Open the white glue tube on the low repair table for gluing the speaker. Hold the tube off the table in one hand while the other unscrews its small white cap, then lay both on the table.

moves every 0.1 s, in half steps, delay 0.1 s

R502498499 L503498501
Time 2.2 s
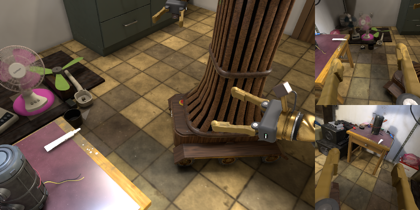C543 R509600477462520410408502539100e530529572 L539599352422523559555479581100e609517331

R503500501 L503502501
R503508501e492510491 L503508501e492514498
R503518501e492520491 L503518501e492524498
R504532499e492534491 L503530501e491536497
R503542498e490544490 L503542501e489548498
R503552498e491552487 L502552499e491560501
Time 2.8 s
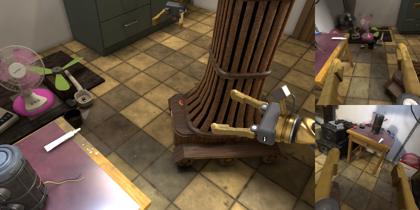C543 R509603477462520410408502539100e530532572 L540602352422523559555479581100e609520331

R502560499e491556484 L500560500e491568504
R503556501e491554487 L501556502e492564503
R503552501e490552490 L501552502e490558500
R503548501e492552491 L503550501e491554497
R502550499e492552491 L502550499e491554497
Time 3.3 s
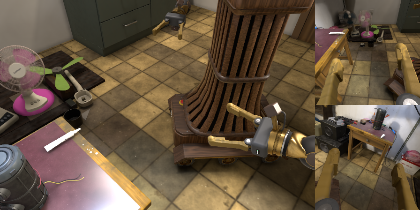C543 R509615477462519410408502539100e530543571 L539614352422522559555479581100e609532332

R502552499e492554491 L503552501e492556498
R502554499e492554491 L503552501e492558498
R503554501e493556490 L503554501e493560500
R503550501e493552493 L501550502e492558498
R503550501e492554491 L501552502e492558498
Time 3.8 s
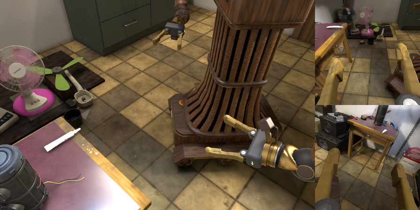C543 R509628477462520410408502539100e530557571 L540627352422523559555479581100e609546332

R502552499e492554491 L500552500e492558498
R503554501e493556490 L502554499e492560498
R502550499e493554493 L502550499e492556498
R503552501e494554492 L503552501e492558498
R502548499e493552493 L503548501e492554498
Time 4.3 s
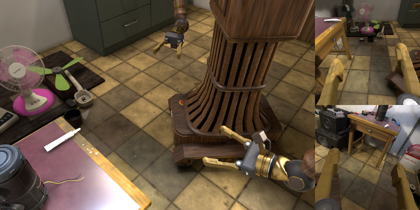C543 R509638477462519410408502539100e530566571 L539637352422523559555479581100e609555332

R503552501e493552490 L503550501e492556498
R502548499e493552493 L503548501e492552498
R503550501e493552493 L500550500e492556498
R502550499e493554493 L500550500e492556498
R503552501e493554493 L501552502e492556498
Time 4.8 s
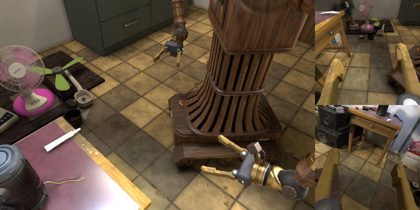C543 R509650477462520410408502539100e530579571 L539650352422523559555479581100e609568332

R502548499e494552495 L503548501e493552497
R503540501e494546499 L503540501e493544493
R500528500e494536499 L503528501e493532493
R501516502 L501516502
hold
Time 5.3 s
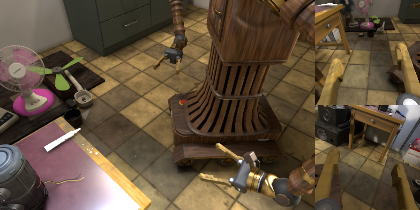C543 R509659477462520410408502539100e530588572 L540659352422523559555479581100e609576331

hold
hold
hold
L502500499 E374462
R502500499
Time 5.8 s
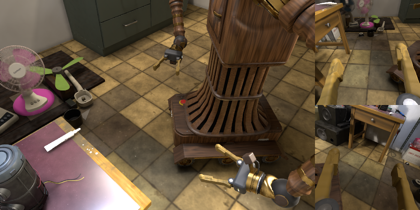C543 R509660477462520410408502539100e530588572 L539659352422523559555479581100e609577331

hold
hold
hold
hold
R498492496502498501500 L490492501499498495500
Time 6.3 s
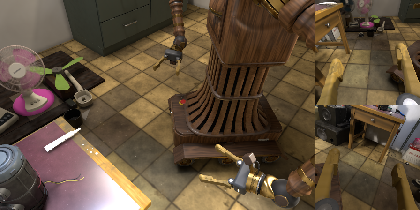C543 R509660477462520410408502539100e530588572 L540659352422523559555479581100e609577331

R491486492502496504495 L477486503496496486500
R482476487506492506500 L458474505494492475500
R475470483507488509500 L442468508493488468500
R471464478507486509492 L433464512492486463500e440414467
R468462476507486509500 L429464519493484461500e461434479
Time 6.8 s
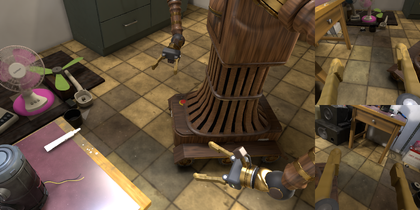C543 R506656474466521408406498534092e527584571 L531655353424536553547475584100e602563325

R469462475507486509500 L428464520490484462500e489456491
R469462475506486510491 L423462517489482463490e490470494
R465460473505486512500 L414460512487478467500
R463458469505486512500 L411462510484476468500
R459456467504484514490 L402462512484474468490
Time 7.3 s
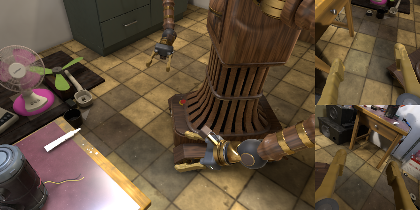C543 R498648469474523406403489524078e520577569 L514648356431560540527471592090e600556324

R455452462502482517500 L389462519482470468500
R448448454501480519491 L375462524479464469489
R444446449497480521500 L362462526477460472500
R444446446496480523491 L358464525475456479489e315502519
R443448443492482525500 L357470527476452486500
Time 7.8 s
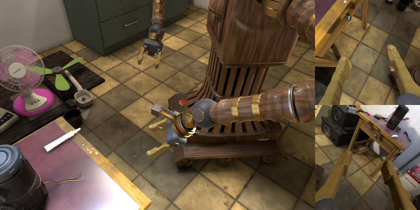C543 R489639461484521404403478512059e513569562 L492641360439578518502479598069e582554323

R442448441489482526490 L357476530477450491490
R443452439486482529500 L356482532477448496500
R444454437483484529492 L354484532478448501494
R445456435482486531500 L352490534479446508500
R445458435480488530496 L357494534481446512500
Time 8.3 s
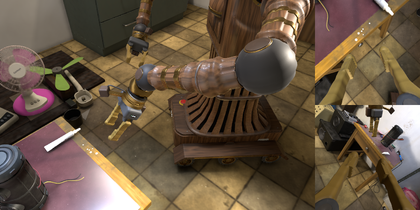C543 R474628447495509401409458501032e505566544 L457636367446582480462497593043e537555338

R449464440481490528500 L370498533484448516500
R459468448482492527500 L389500528486454515500
R472476460486494520500 L418500521490464513500
R483484474489496515500 L446500513494476510500
R492490486 L474500505
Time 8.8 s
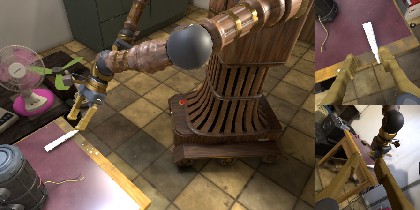C543 R464621436502496400419441500028e504571530 L432636374450574455434501575043e516560361

hold
hold
hold
hold
hold
hold
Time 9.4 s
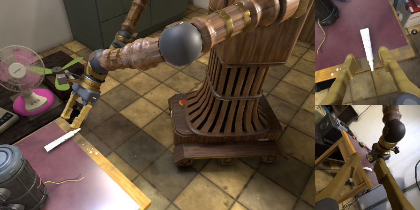C543 R463621434503495400420440501028e504572529 L429636374450572452431500573043e515561363

R505496503 L506498497
hold
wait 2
L503498499500498500497
L499506495
L491516488500500500495
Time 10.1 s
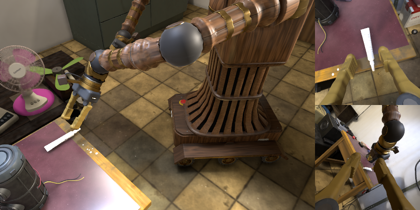C543 R463621434503495400420440501028e504572529 L430636374450572452431500572041e516561363

L480532479
L471544471499502502496
L470546468
L474542469
L484530476500500500500
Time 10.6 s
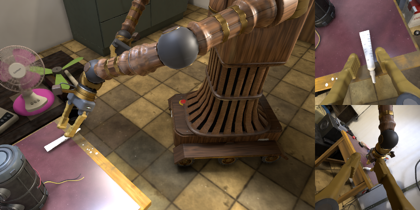C543 R463621434503495400420440501028e504572529 L424644369450572452431500572032e514566367

L490520485
hold
hold
hold
L505496499500500500481
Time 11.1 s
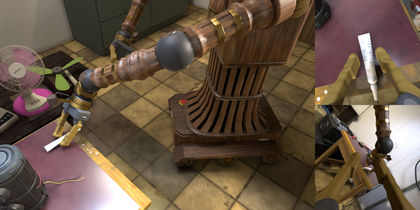C543 R463621434503495400420440501028e504572529 L421648366450572452431500572032e513570371

hold
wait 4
L506496501500500500494
hold
hold
hold
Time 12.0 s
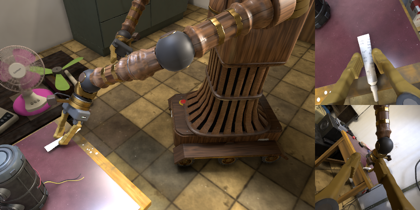C543 R463621434503495400420440501028e504572529 L421649366450572452431500572019e513570371

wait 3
L506496501
hold
hold
L506490501
L509482505499504497500
L517470515502510492500
L525460524506516482500
L538452541511526474500e506474474
L549446554514534464500
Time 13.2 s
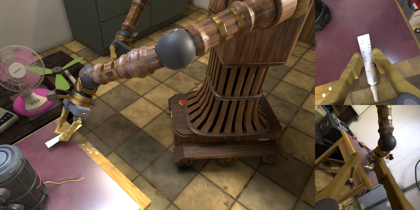C543 R463621434503495400420440501028e504572529 L423644369451576457436503577019e514564366

L559444565519544460500
L563444570521548457500
L565448571523550458500
L566450573524552459500
L567452572526554460500
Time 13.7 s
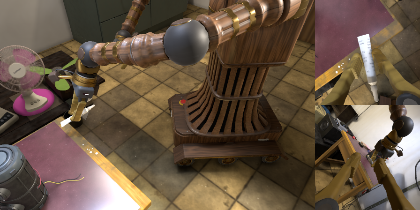C543 R463621434503495400420440501028e504572529 L433634381464591479461506592019e518556358

L568454574528554461500
L567456572530554464500
L568458574531554467500
L569460573534554469500
L569462573536552470500
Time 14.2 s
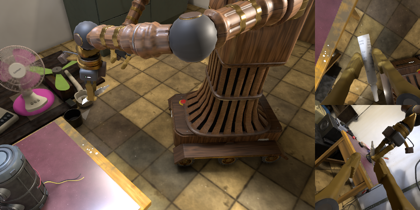C543 R463621434503495400420440501028e504572529 L447625396487599507500492600019e520552354

L569466573540552472500
L567468572543550474500
L563472567541546478500
L556476558536538482500
L544482544529530487500
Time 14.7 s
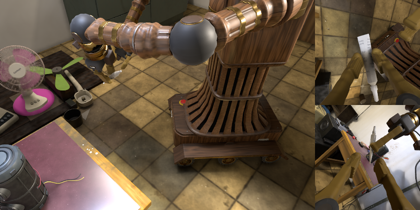C543 R463621434503495400420440501028e504572529 L462617412516592537533460585019e520556355

L530486532521520492500
L518492517
hold
L505496503501502498500
L504498500
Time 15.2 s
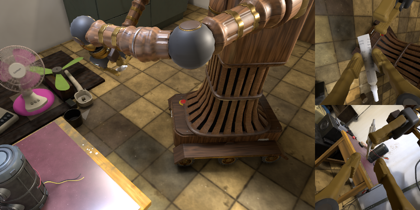C543 R463621434503495400420440501028e504572529 L466615417525586545540449576019e520557356

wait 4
L504498500
hold
hold
hold
R505496491500502500497
R505496480500502500495
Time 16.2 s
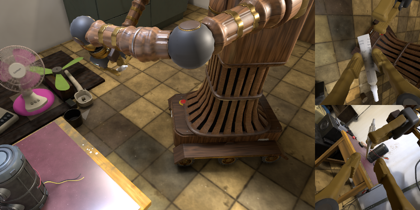C543 R463621434503495400420440501028e504572529 L467615418526586544540448576019e520557356

R506496462
R506494450500500500497
R505494447
R504492449
R504494461
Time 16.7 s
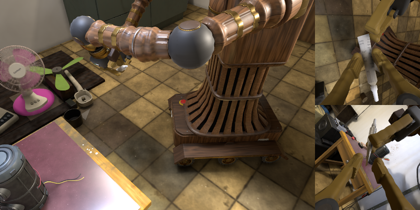C543 R464620427503495400420440501020e504573524 L467615417526586544540449576019e520557356

R506494474
hold
R505498496
hold
R504498500500500500480
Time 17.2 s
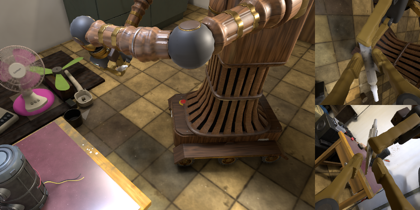C543 R464620421502495400420440501020e504574519 L467615417526586544540449576019e520557356

hold
hold
hold
hold
hold
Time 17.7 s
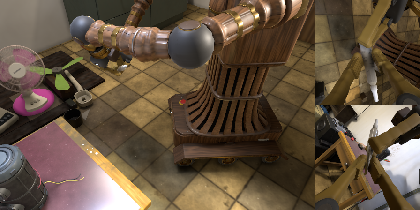C543 R464620421503495400420440501004e504574519 L467615418526586544540448576019e520557356

hold
hold
L503498499500500500514
hold
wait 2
L503496499
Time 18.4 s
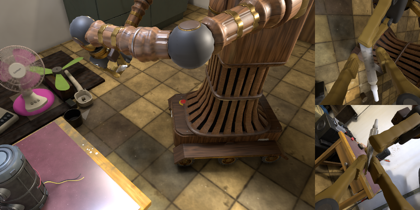C543 R464620421503495400420440501004e504574519 L466615417526586544540448576033e520557356

L500488496
L497474489501502503500
L493460480501504505500
L492450474508516514500
L494448471515532525500
L498452471523552539500e508506491
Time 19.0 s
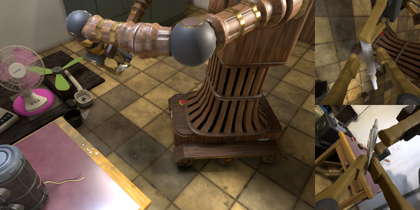C543 R464620421503495400420440501004e504574519 L465610415525586545544449573033e520555355

L504458474529570554500e514516485
L509468477533582566500
L512472479535588574500
L514476480535588579500
L516480481533586582500
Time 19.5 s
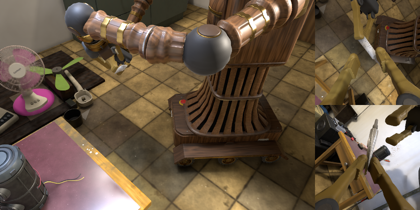C543 R464620421503495400420440501004e504574519 L465601409514583554592469522033e529557345

L517482482528584586497
L519484483525580591500
L522486485520576593500
L524490484515572597500
L525494485509568600500
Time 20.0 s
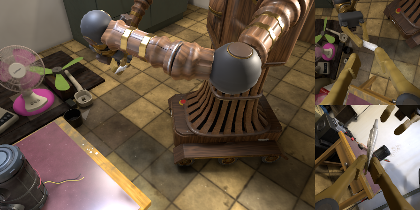C543 R464620421503495400420440501004e504574519 L468598405500576565591527469030e539560337

L527498486503562602500
L530502488493556603500
L532506489484548602500
L531508490477542598497e565504476
L530508492473534589500e557504482
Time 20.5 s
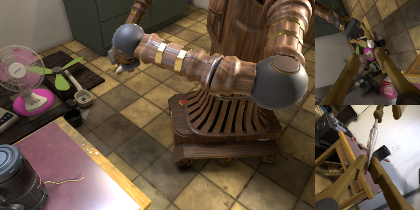C543 R464620421503495400420440501004e504574519 L474599402473567570521574437030e560561327

L525508494475526574500e542498488
L519506495480516553500e525498494
L513504498488510532500
L508502498494504515500
hold
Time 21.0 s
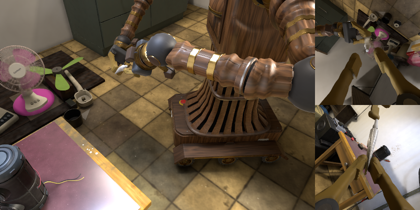C543 R464620421503495400420440501004e504574519 L478600401455561566479564426027e569558324

L503498499
hold
hold
L499504506
L495510513498500499497
L488520525
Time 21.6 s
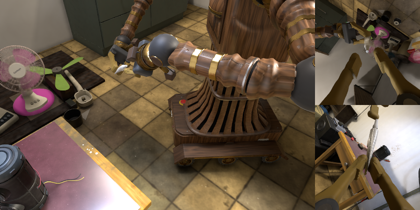C543 R464620421502495400420440501004e504574519 L478601402455561565478564426027e568559325

L484526532498500499496
L481530536498500499500
L484526532
L486520524
L491514516500500500479
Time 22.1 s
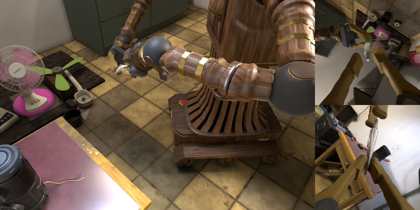C543 R464620421502495400420440501004e504574519 L474606408456562565479563425022e561564327

L497508510
hold
hold
hold
hold
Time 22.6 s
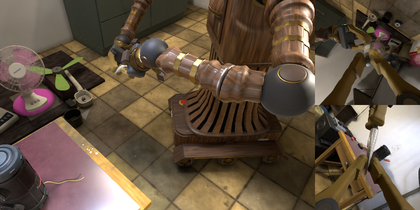C543 R464620421502495400420439501004e504574519 L473608409456562565479563425008e560565328

L501502505500500500510
L500502504
hold
hold
L502498501
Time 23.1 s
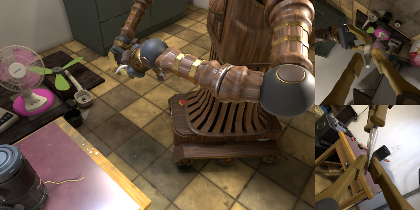C543 R464620421503495400420440501004e504574519 L473608410456562565479563425017e559565328

L502498501499500502483
hold
hold
L502498501500500500500
hold
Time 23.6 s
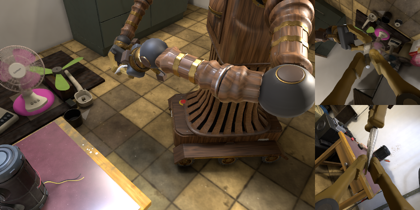C543 R464620421503495400420439501004e504574519 L473608410456562565479563425009e559565328

hold
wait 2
L504498500509486484500
L503498502522468467500
L503496502538446443500
L502496501550428427500e483514509
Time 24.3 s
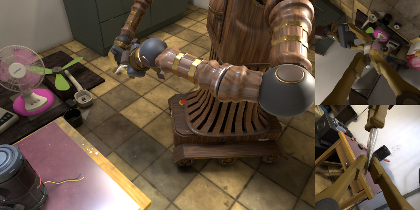C543 R464620421503495400420440501004e504574519 L473608410456562564495570429009e559565328

L502494501559418416500
L502494501562414411500
L502494501564412410500
L500496500563412409500
L500496500563412409500
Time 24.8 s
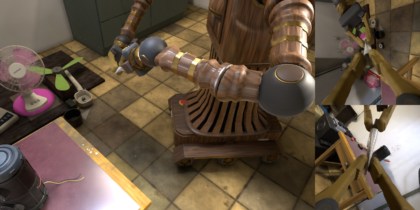C543 R464620421503495400420440501004e504574519 L473607410456562565571569482009e559565328

L501496498564412407500e483512509
L501496498564410407500
L501498498564410407500
L501498498563412409500
L501498498563412409500
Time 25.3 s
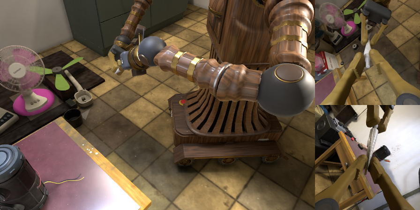C543 R464620421503495400420439501004e504574519 L472607410456562565583501556009e558564328

L502498497563412409500
L502498497563412409500e486512508
L502500497563412409500
L502500497564412407500
L504500498564410407500
